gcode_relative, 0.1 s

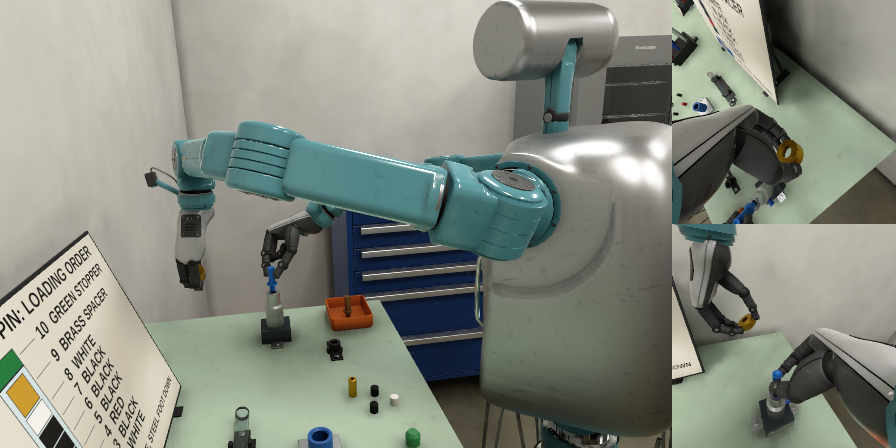R 543 207 144, -9 59 -80, 99 11 -2, 2, tips 15 34 124, 16 57 126, 7 45 63. L 620 333 166, 43 -36 -83, 56 -62 56, 30, tips 15 -25 125, 21 -71 125, 5 -69 124. Base. Camera -155 836 493, 62 -74 -27, -77 -63 -4

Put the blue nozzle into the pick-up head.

T1 G91 G1 X0.0 Y0.0 Z-2.1 A0.0 B0.0 C0.0 S0.0
T2 G91 G1 X0.0 Y0.0 Z0.0 A0.0 B0.0 C0.0 S15.1
